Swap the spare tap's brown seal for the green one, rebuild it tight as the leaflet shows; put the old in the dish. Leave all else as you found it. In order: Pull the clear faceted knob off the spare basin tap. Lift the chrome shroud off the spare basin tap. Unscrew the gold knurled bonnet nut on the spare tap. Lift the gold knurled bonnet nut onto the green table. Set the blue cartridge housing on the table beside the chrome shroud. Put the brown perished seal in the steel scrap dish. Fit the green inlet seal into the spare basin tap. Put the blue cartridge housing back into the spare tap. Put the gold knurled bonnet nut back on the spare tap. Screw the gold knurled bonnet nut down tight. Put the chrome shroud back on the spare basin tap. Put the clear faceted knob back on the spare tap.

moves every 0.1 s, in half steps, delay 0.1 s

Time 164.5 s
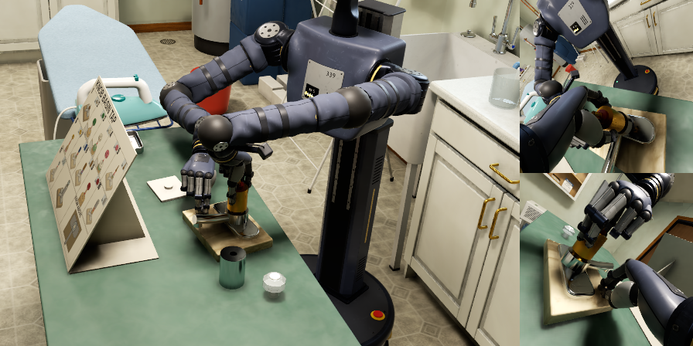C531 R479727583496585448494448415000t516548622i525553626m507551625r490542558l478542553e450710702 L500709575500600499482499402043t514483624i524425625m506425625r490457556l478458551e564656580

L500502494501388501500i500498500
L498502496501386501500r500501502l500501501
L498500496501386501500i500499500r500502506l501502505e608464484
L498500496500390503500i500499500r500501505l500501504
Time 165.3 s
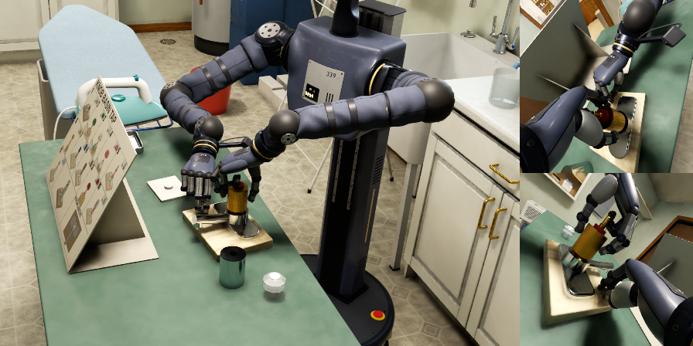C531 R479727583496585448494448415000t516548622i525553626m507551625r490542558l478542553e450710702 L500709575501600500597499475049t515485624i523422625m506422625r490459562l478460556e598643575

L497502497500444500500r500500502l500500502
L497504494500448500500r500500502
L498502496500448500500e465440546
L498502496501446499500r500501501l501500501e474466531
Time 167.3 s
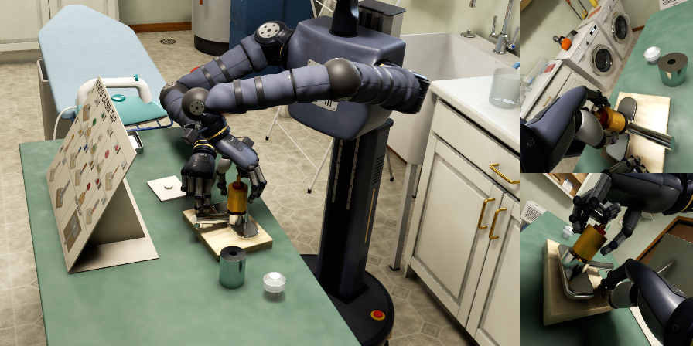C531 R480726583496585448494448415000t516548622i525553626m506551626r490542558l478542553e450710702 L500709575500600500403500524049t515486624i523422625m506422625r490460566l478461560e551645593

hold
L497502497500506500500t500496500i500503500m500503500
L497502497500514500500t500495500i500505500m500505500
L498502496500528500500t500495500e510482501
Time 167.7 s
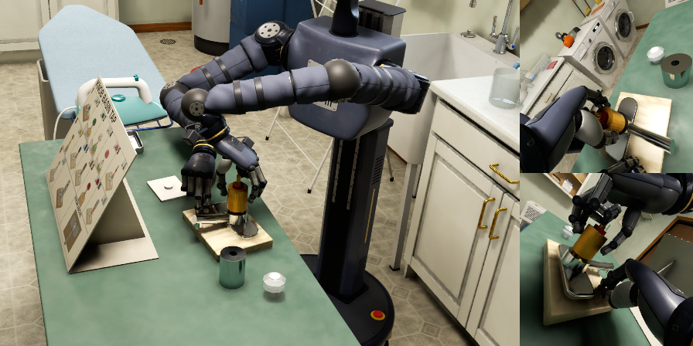C531 R480726583496585448494448415000t516548622i525553626m506551626r490542558l478542553e450710702 L500709575500600500403500525046t515484624i523423625m506423625r490460566l478461560e551645593

L498502496500544500500i500501500m500501500
L498502496500570500500t501483497i500506499m500506498r500500498l501499498
L497502494503594500500t502468491i499514497m500513496r500500497l501500497e548460484
L500502494501604499500t503461486i498518495m499518493e563472471
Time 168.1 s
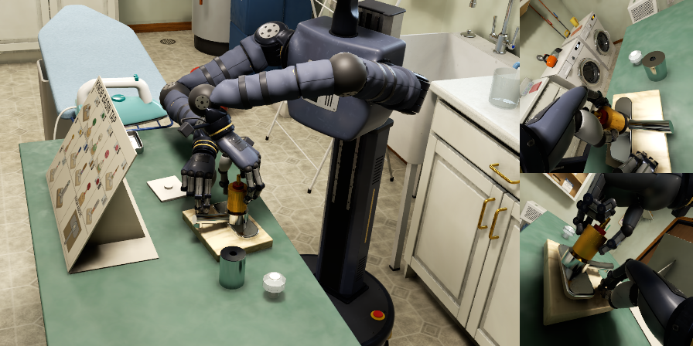C531 R480726583496585448494448415000t516548622i525553626m506551626r490542558l478542553e450710702 L500709575500600500423500564039t516480624i524427625m506426625r490460565l479461559e558638591

L500502494500604500500t502466488i498516496m500516494r500500497l501500497
L500502494501604501500t501468490m500516495r500500497
L500502494500606500500t500474493i499512498m500512497l501500497
L500502494500606500500t499480495i500509498m500509498r500500497l500500498
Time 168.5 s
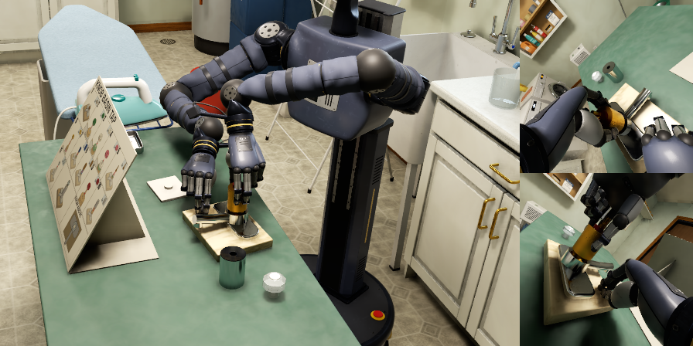C531 R480726583496585448494448415000t516548622i525553626m506551626r490542558l478542553e450710702 L500709575500600500492500600037t517480624i523428625m506427625r490460561l479461556e575636583

L498502493501606501500t498485497i500507499m500507499l500500498e595514466
L498502493501606501500t497489498i500505499m500505499r500499497l500500498
L500502494500604500500t497492498i499503499m500504499l500499498
L500504494500594500500t498493499i499502500m500503499e567532481
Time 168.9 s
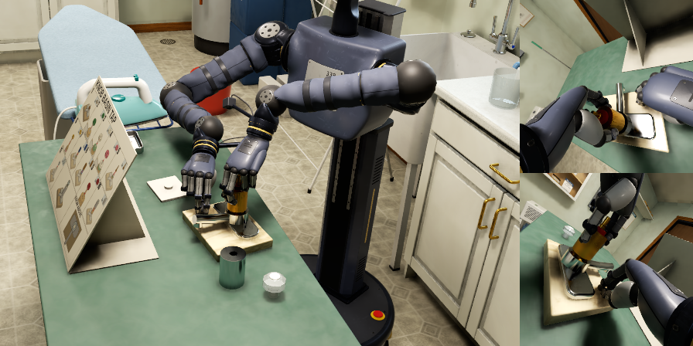C531 R480726583496585448494448415000t516548622i525553626m506551626r490542558l478542553e450710702 L500709575501600500567500575039t516481625i524427625m506427625r490460558l479461553e594641576

L498504493501582501500t498494499r499498500l500499500
L498502493501578501500t498490499i500505500m500506499
L498502493503574500500t499484497i500508499m500508498l500499500
L498504493503572500500t499483496m500509497r500499499
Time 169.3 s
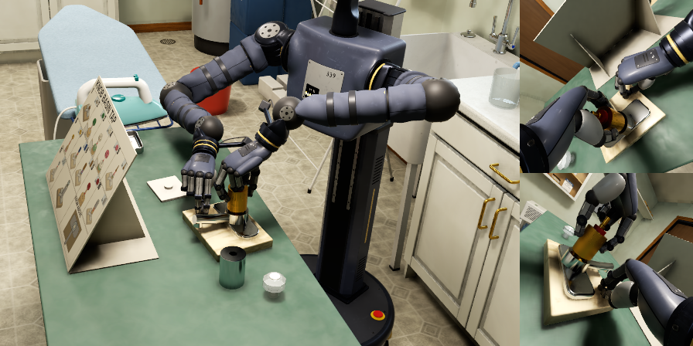C531 R480726583496585448494448415000t516548622i525553626m506551626r490542558l478542553e450710702 L500709575501600499598500520039t516481625i524427626m506426625r490458558l479460553e602649573

L497504494503574500500t499486497i499507499m500507498l500499499
L497504494503578500500t498489498i499505499m500505499r500499498
L497504494503582500500t498492498i499504499m500504499
L497504494503590500500t498492499i499503499
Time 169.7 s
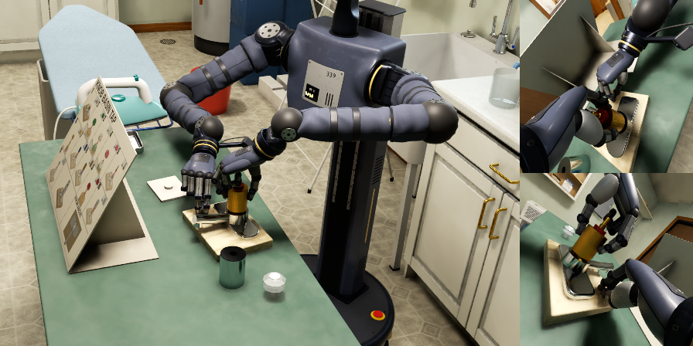C531 R480726583496585448494448415000t516548622i525553626m506551626r490542558l478542553e450710702 L500709575501600499593499464039t516480624i524427626m506426625r490457557l478459552e598660570

L497504494503600500500e419528504
L497502494503604500500t498489498i499505499m500506499
L497502494501606499500t499484497i499508499m500509498
L496504496501606499500
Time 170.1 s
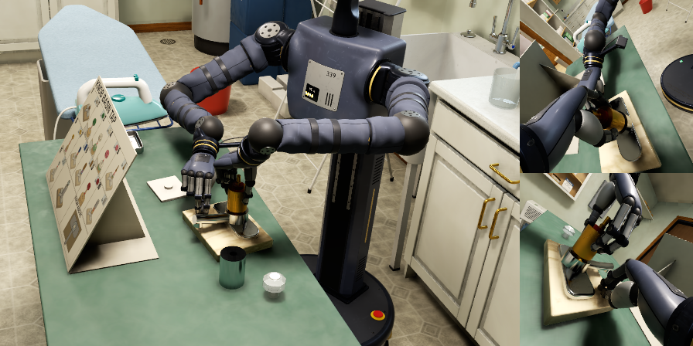C531 R480726583496585448494448415000t516548622i525553626m506551626r490542558l478542553e450710702 L500709575500600499543500410039t516480624i524427625m507426625r490457556l478458551e579665573

L497504497501604499500t498485497e385498543
L497502497501586499500t498487497m500507498
R499530499 L497502497501564499500t498489498i500506499m500506498l500500499
L497504497501552499500t498491498i500505499m500505499e446474534
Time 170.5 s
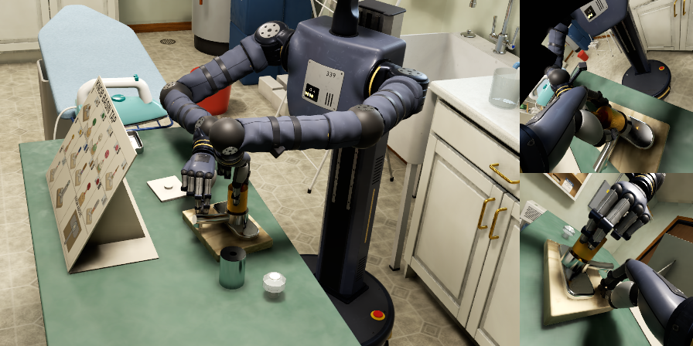C531 R480726583496585448494448415000t516548622i525553626m506551626r490542558l478542553e450710702 L500709575499600500480500402039t516480624i524427626m507426625r490457556l478458551e563665580

L497504497500550497500i500504499e450450541
L497502497500538497500e462454538
L497502497501518499500t499488498i499504499m499506498
Lt499485497i499506499m499507498
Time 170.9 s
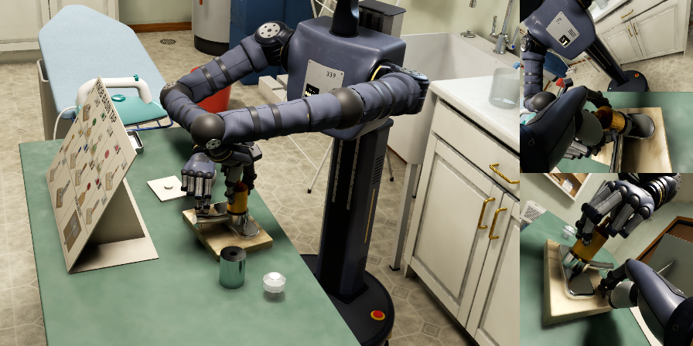C531 R480726583496585448494448415000t516548622i525553626m506551626r490542558l478542553e450710702 L500709575500600500446500416039t515481624i524427625m507426625r490457556l478458551e552657588

Lt500484497i499507499m499508498
L497502497500500500500t500483497m500508498
hold
Lt500484497
L497502497500496500500t500491499i499504500m500504499
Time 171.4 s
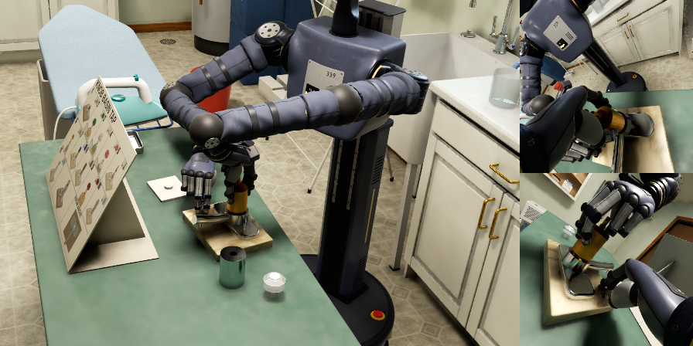C531 R480726583496585448494448415000t516548622i525553626m506551626r490542558l478542553e450710702 L500709575500600500446500416038t515480624i524428625m506427625r490457556l478458551e552657588

L497502497500490500500t500499500i500501500m500501500
L497502497500474500500t500501500i500499500m500499500
L497502497500450500500t500502500i500497500m500497500
L497504497500426500500t500503500i500496500m500496500
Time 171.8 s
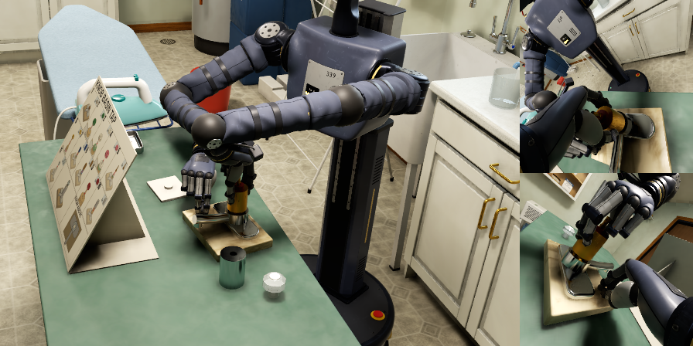C531 R480726583496585448494448415000t516548622i525553626m506551626r490542558l478542553e450710702 L500709575500600500454500411041t515482625i524427626m506426626r490457556l478458551e554657586

L498504496501404499500t500503500i500496500e594504449
L500502494500392500500e617512445
L500502494500388500500i500498500m500499500r500502502l501501502
L498500496501386501500r500503504l500501503e618476473
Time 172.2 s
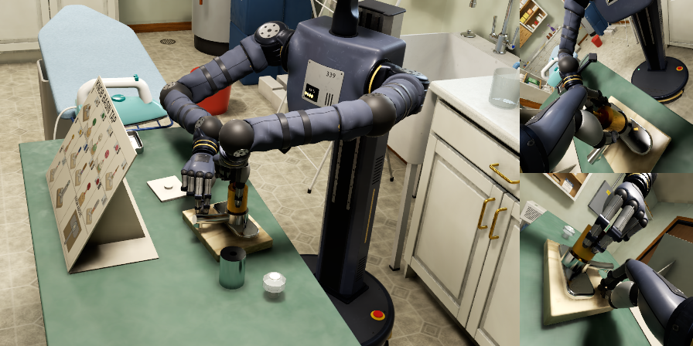C531 R480726583496585448494448415000t516548622i525553626m506551626r490542558l478542553e450710702 L500710575501600499520499402048t514485625i524422626m506422626r490457556l478458551e573657576

L496502496500386503500r500502507l501502506
L497502497500392503500l500500504e584450501
L498502496501406501500r500500504l501500502
L498502496500414500500r500500502l500500502e531424526
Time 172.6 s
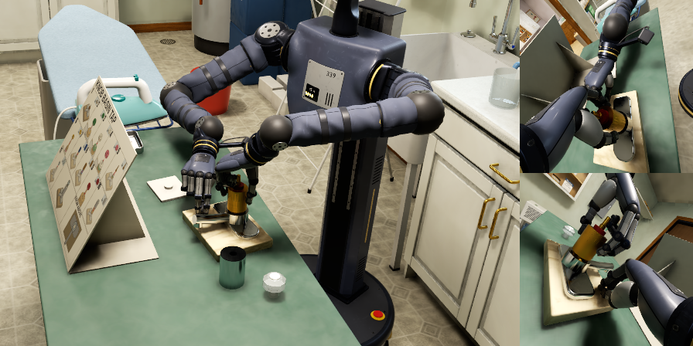C531 R480726583496585448494448415000t516548622i525553626m506551626r490542558l478542553e450710702 L499709575501600500587499451049t514486625i524422626m506422626r490460562l478460556e595650573

L498504496500426500500r500500502
L497502497500440500500r500500502e486418542
L497502497500448500500r500500502l500500502
L498502496500450500500
